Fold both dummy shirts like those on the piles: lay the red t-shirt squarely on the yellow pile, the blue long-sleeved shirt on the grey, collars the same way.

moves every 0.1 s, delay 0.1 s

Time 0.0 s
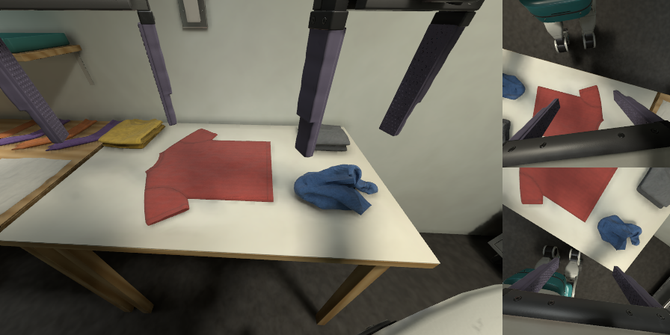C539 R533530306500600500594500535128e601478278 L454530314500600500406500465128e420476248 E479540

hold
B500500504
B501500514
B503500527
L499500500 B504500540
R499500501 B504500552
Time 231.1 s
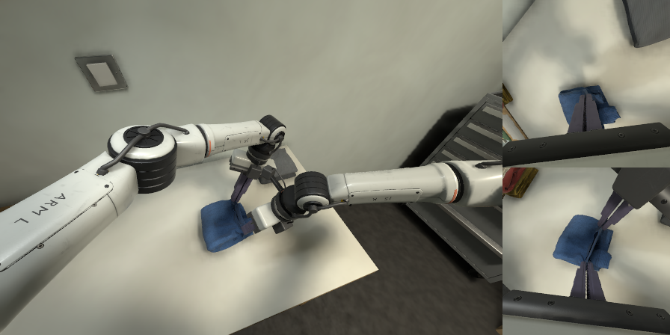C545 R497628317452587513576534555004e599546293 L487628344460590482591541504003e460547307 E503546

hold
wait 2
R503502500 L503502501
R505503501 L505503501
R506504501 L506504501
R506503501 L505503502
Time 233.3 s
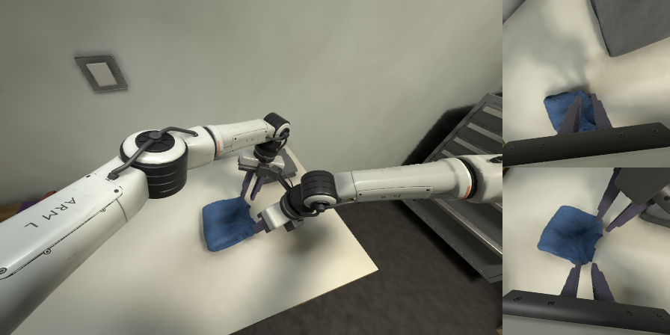C545 R509631320464592517580521556024e601542292 L498631347474595486596527506024e465548305 E503546

R508500503502500495500 L508501503502500495500
R505497502502500495500 L505497503501500495500
R503493500502500496500 L502493503500500495500
R503488497502500496500 L501488503500500495500
R503484496502500496503 L500484504500500495503
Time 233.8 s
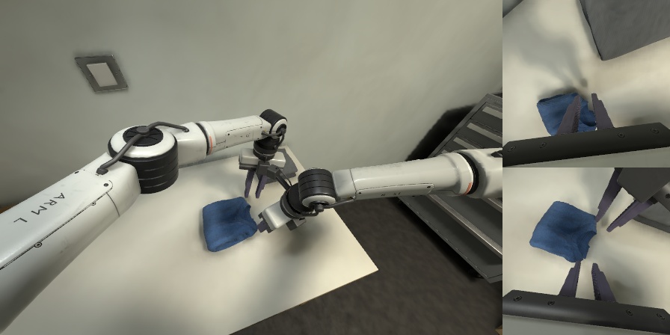C545 R512628320472594521581511557027e600539293 L501628349482598487598518506027e459546307 E503546

R502480496502501496500 L500480504500500495500
R502480496502500496500 L499479504500499496500
R501487497 L499486503
L500496501500500499500
hold
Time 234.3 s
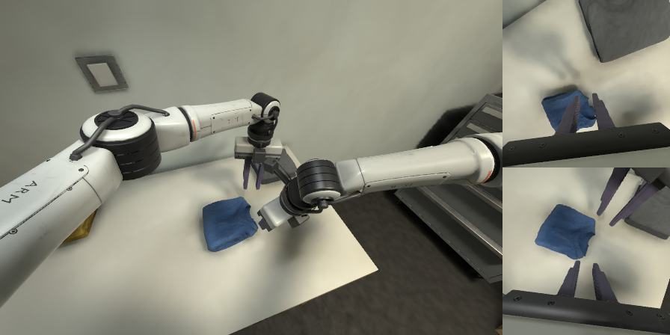C545 R512620319477594524582506557030e599534294 L501620351488599488599512506030e454542309 E503546

hold
R498499497500507501503 L496499501499505497503
R496497494501514503504 L493498502498511495504
R495497493501516503500 L491497503498513493500
R495498493500516503506 L492497503498513493503
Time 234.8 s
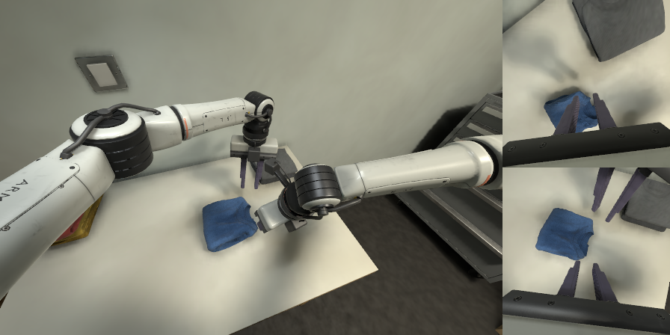C545 R511619317478594528590508543033e598536294 L498620351493599487600506493034e449542310 E503546

R495498494500516503500 L492497502498512493500
R495498494500515503500 L493498502497512493500
R496498495500516503500 L492498502497513493500
R496498495501516504504 L493499501498513493504
R495499495501515504500 L493499500498512493500
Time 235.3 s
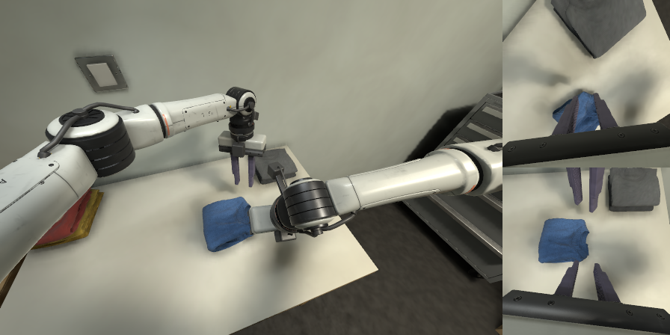C545 R508618314482592535598514514040e594539296 L494618352503598483595492470040e441542310 E503546

R494499496500515503500 L493499500498512493500
R494499496500516503500 L493499501498512493500
R495500496500516503504e485505505 L493500500498513493504
R495499497500516503500 L494499499498513493500
R494500497501516503500 L494499499498512493500
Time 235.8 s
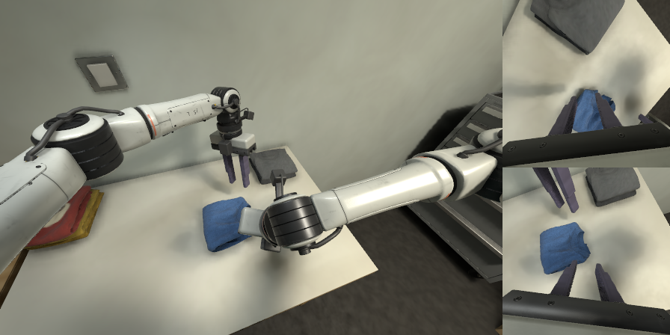C545 R506618312488591539597519485044e586543299 L491618352512597477583478449044e436544310 E503546

R494500498501515504500 L494500498498510493500
R494500499502515506500 L494501498499508493500
R494501498503516506500 L495501498499508493500
R494500498503516506503 L495500498499508493503
R493500499503515506500 L495500498500508493500
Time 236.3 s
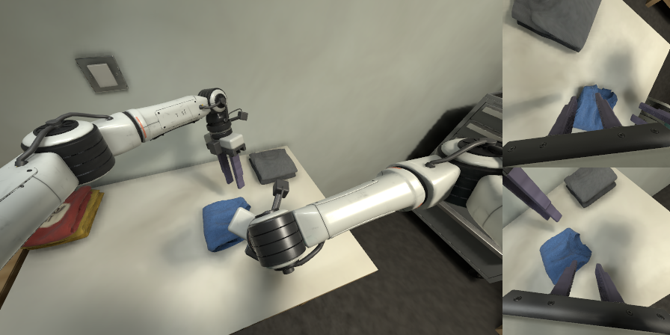C545 R502618310492588546586530458044e579549300 L488618351520594472569466436044e431546309 E503546

R494501500503515506504 L495501498500508493504
R494501500503515506500 L495501497499507492500
R493501500503515506505 L495501497499507492500
R493502500503516506500e484504503 L495502497500508493500
R494502500503516506500e481497504 L496502496500508493500
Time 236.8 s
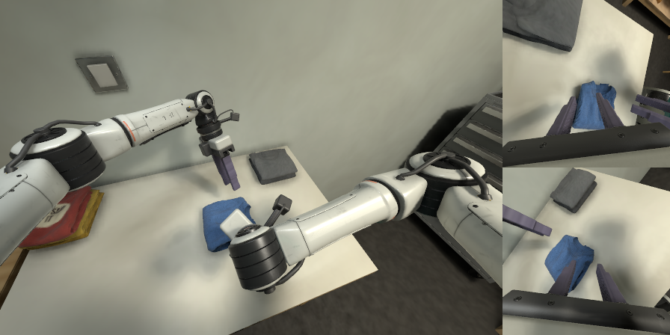C545 R499619310496585553566542437049e571554301 L485619350529590468554457427048e426549308 E503546

R494501501503515506500e481493504 L496501496499508493503
R493501501502515506500e481493503 L495501497499508492500
R493502501502516506500e480495502 L496503496499508492500
R493503502503516506503e480494502 L496503495500507493500
R493503503503515506500e480494501 L497502495500507493500
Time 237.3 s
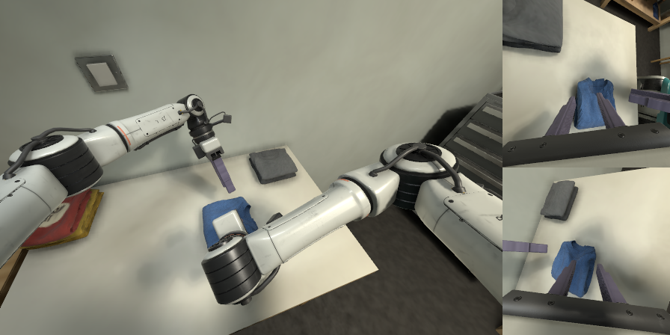C545 R495620311503582557539551424049e560551302 L483620348536585463535450421051e424552307 E503546

R493502502502514505500e482493501 L497502495499507493500
R496502501501509503500 L498502497499505496500
hold
hold
hold
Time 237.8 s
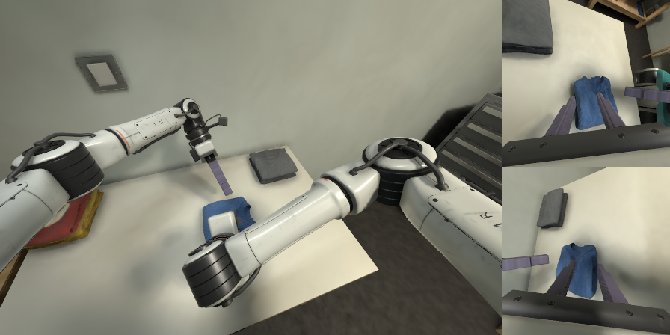C545 R493620312507581558526555420052e555550302 L482620347539582459526447419051e424553307 E503546

hold
hold
R500502501e500496501 L500502499
R499505502e497494501 L500505498
R498508502e496494501 L499509497
R497511503e495497500 L499512497
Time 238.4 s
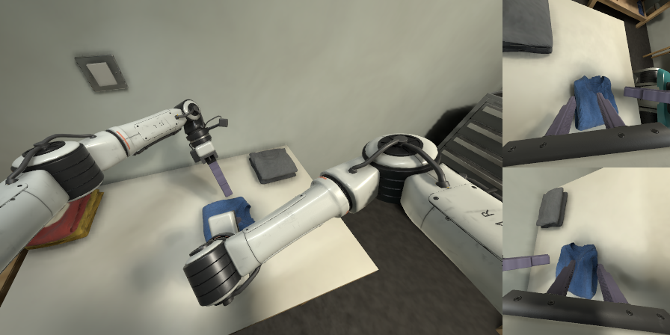C545 R493622312507581558526555421052e554548303 L482622346539583459526447419051e424554306 E503546

R497514504e495502499 L500515496
R497516505 L500517495
R496517505 L499517495
R496517504 L499516496
R497515504 L500515495
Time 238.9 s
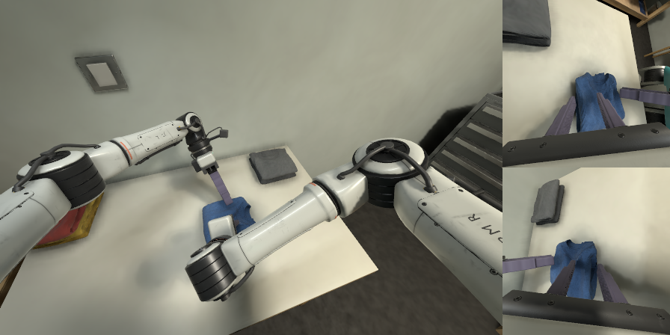C545 R491631315507581558526555421052e552551302 L481631343539583459526447419051e423559305 E503546

R497513504 L500513496
R498509503 L500510497
R499506502 L499507499
L500503500
hold
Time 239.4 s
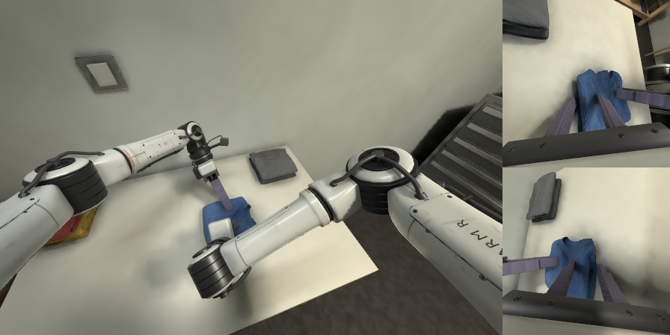C545 R490636316507581558526555421052e551553301 L481636342539583459526447419051e423561304 E503546

hold
hold
R499501501500500500497 L500501499500500500497
R499501502 L500501498
R499502502 L501502497
R499502502
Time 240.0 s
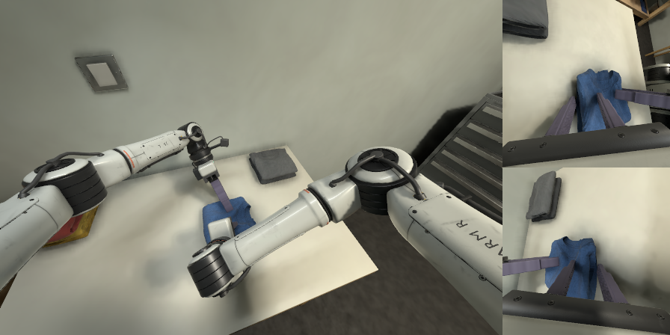C545 R490636317507581558526555421049e550553301 L482636341539583459526448419048e423561304 E503546

R499502502500500500497 L501501498500500500497
R499502503 L501502497
R499502503500500500497 L500502497500500500497
L501502497
R499502502500500501497 L501502498500500500497
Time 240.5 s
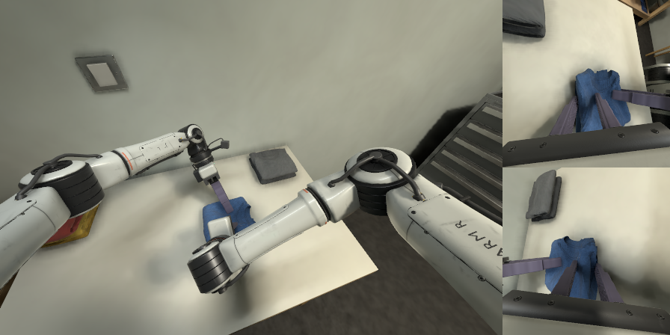C545 R489637318508581558526554420043e550554301 L482637340539583460527448419042e422562303 E503546

R499503503 L501503497
R500503504500500500497 L501502497500500500497
R499503504 L501503496
R499503504501500500497 L501503497499500499497
R499504505 L501503497
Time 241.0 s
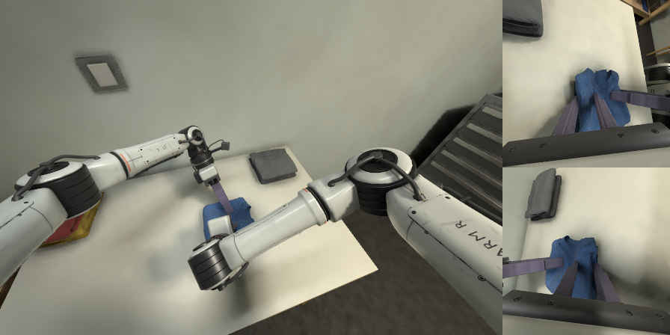C545 R489637319507581558526554420034e550554301 L482637339539583460527448419033e420562303 E503546

R499503504501500500497 L501502497499500500497
R499502504 L502502497
R499502503500500501497 L501501499500500500497
R500502503
R501501501500500500497 L500500500500500500497
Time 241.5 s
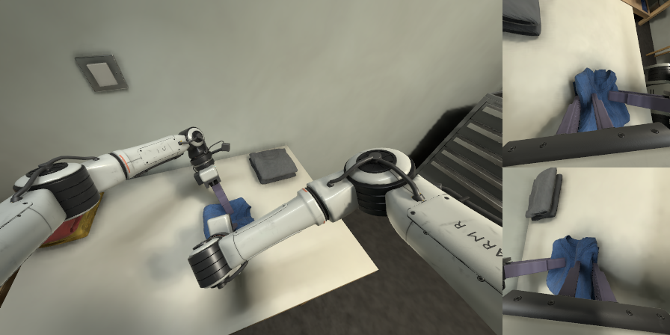C545 R488638320507581558526555420028e550554301 L482638338539583460527448419027e420562303 E503546

hold
R500500500501500500497 L501500500499500499497
hold
R499500500500500500497 L500500500500500500497
hold
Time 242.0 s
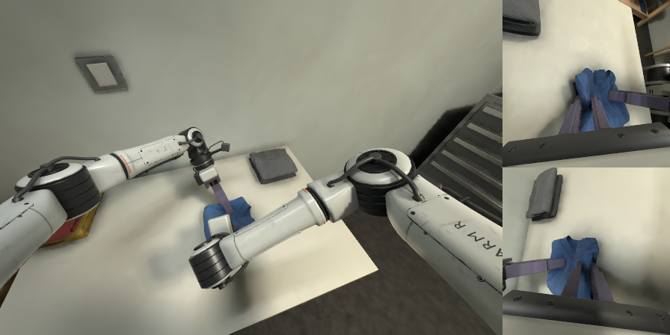C545 R488638320507581558526555421019e550554301 L483638338539582459526447419019e420563303 E503546

R500500500500500500497 L500500500500500500497
hold
R500500500500500500497 L500500500500500500497
hold
R500501500500500500497 L500500501500500500497
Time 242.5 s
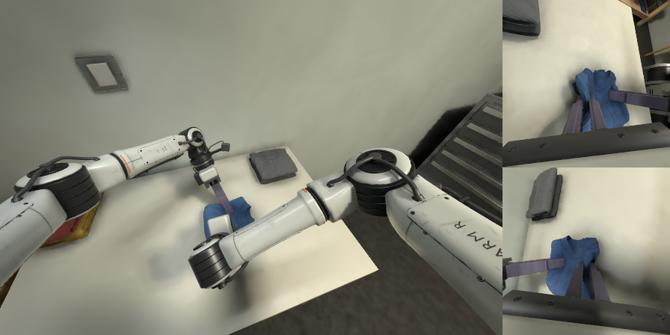C545 R488638320507581558526555421013e550554301 L483638338539582459526447419014e420562303 E503546

hold
R500501500500500500497 L500500500500500500497
R500500500
R500500500500500500497
hold
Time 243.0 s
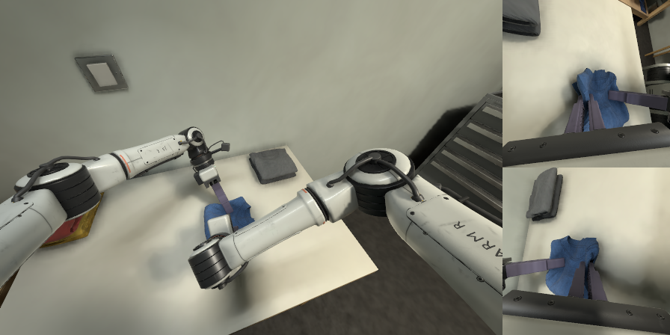C545 R488638320507581559526555421006e550554301 L483638338539582459526447419010e420562303 E503546

hold
hold
hold
R500501500499500500507
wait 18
R500498500 L500499500
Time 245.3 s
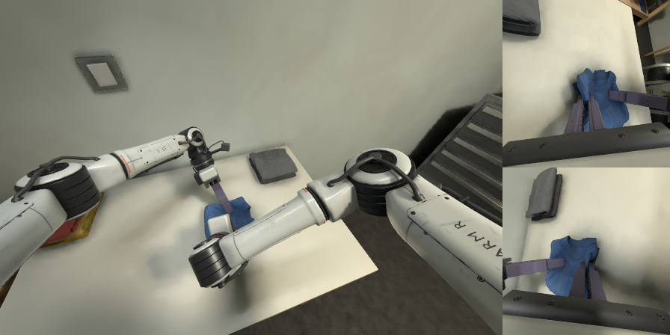C545 R488638320507581558526555421006e550554301 L483638338539582459526447419010e420562303 E503546

R500496500 L500497500
R501495500 L500494501
R501494499 L500493501
R501492499 L500493501
R501491500501500500500 L500492500
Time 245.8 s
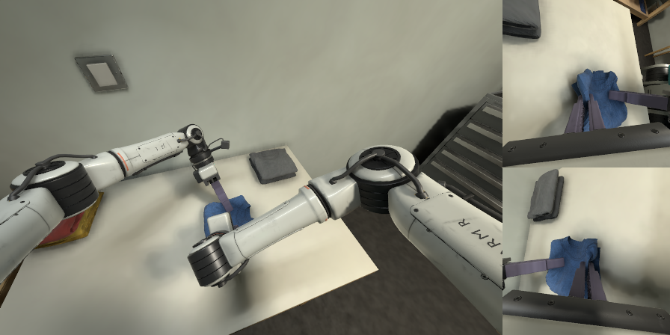C545 R489635320507581558526555420006e551552301 L483635338539582459526447419010e419561303 E503546

R501490500 L500490500500499500500
R501489500501499500500 L500489501
R502488500501499501500 L501488501499499500500
R502487500502499501500 L502486501498499499500
R502486500502499500500 L501485501498498499500
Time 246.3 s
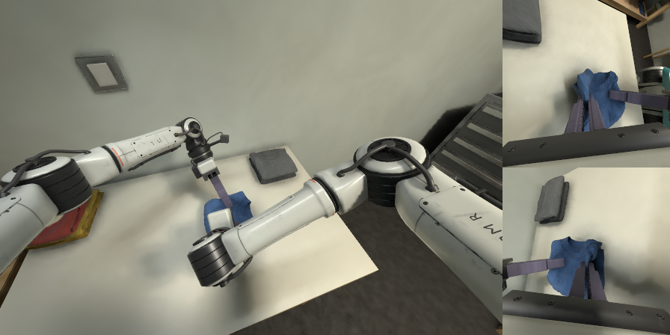C545 R489628320505580560527557422006e553549302 L483628338540582459527446420010e418559303 E503546

R502486500502499500500 L501486501
R502491500 L501491501
hold
R500500500
hold
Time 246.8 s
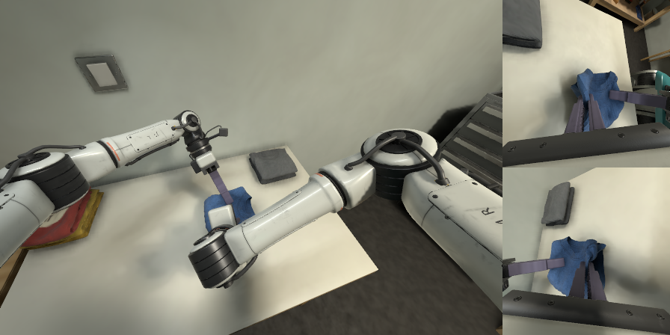C545 R490624320505579562527558424006e554546303 L483625339541581458528445421010e417557303 E503546

hold
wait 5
R499505502 L499504501
R499510504499500500500 L499508502
R498511504 L500510502
R498510504 L500509501500501500497
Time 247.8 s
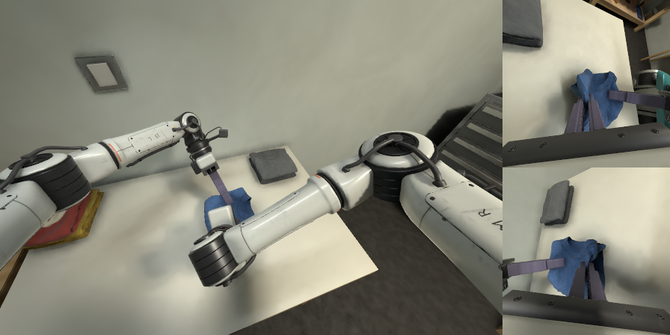C545 R490627321505579561527558423006e553548302 L483627339541581458528445421010e418558304 E503546

R499509503500501500500 L499509501
R499508503 L499509501
R499507502499501500500 L500510501500501500500
R499506502 L500510501
R499504501 L500509502
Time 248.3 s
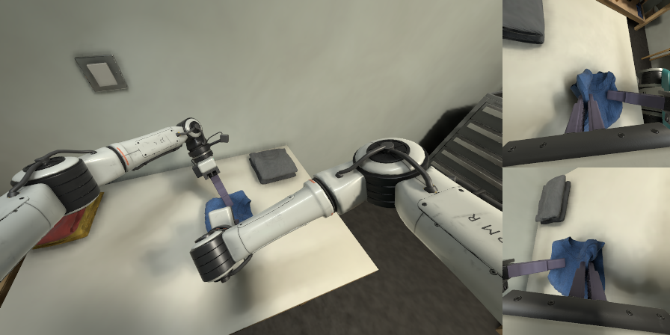C545 R489632323506580560526557422006e552551302 L483632340541581458527445421009e422561304 E503546

R500502500500501500510 L500509502
R500501499498501499503 L500509501500501500500
R500500499497500499512 L499509501
R500499498497499500500 L500506501
R501499496497499500521
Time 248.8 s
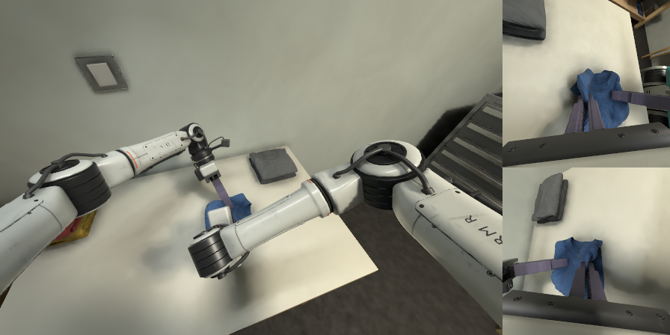C545 R489633323507581558526554420009e552551302 L483637341540581457526445421009e425562304 E503546

R501499495497500500500
R501499496497500499509
R501499497496500499500
R501499497496500500504
R501500497495499499500
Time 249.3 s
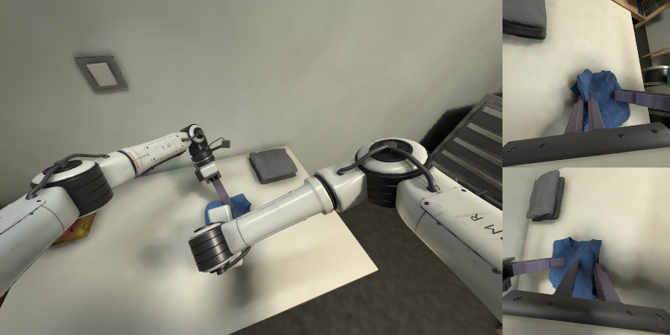C545 R489632320507585552527549417040e554550302 L483637341540581457526445421009e425562304 E503546

R501501496494499499505
R501501497493500499500
R501501497492500499505
R501501497492499499500
R500501497493499499500
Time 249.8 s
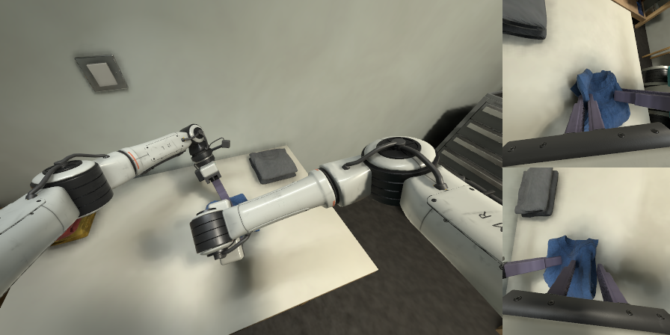C545 R490633319508591541529537412050e555549302 L483637341540581457526445421009e425562304 E503546

R500501498496500499500
hold
hold
hold
R500501500499500500500
R500504501498500499497
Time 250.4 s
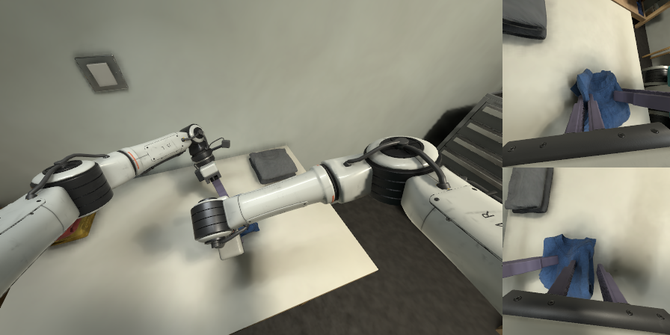C545 R490633318509593536529532410050e555549302 L483637341540581457526445421009e425562304 E503546

R499507502496500499500
R498509502495500499500
R499509502494500498500
R499509501494500498500
R499508501496500499500
